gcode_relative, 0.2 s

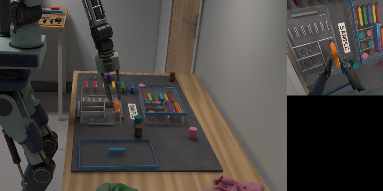R 417 -205 111, 23 -1 -97, 97 1 23, 26. Base. Camera 298 -1783 822, 14 90 -41, 99 -12 8

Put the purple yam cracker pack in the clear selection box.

G91 G1 X-0.8 Y31.9 Z13.6 A0.3 B0.9 C0.0 S35.5
